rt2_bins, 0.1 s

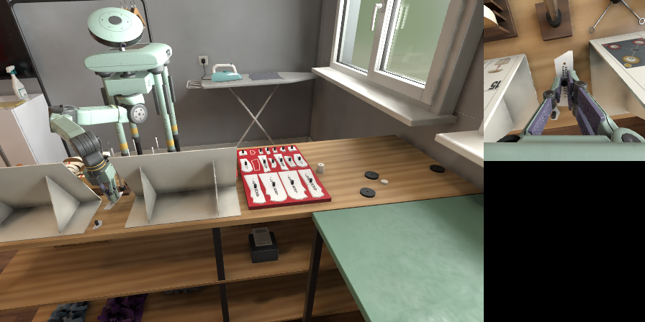R 773 22 62, -17 3 -99, 14 99 1, 9. Base. Camera 1655 455 666, -87 7 -49, 10 99 -4

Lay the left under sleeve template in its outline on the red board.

0 126 129 141 128 128 129 254 128 128 128
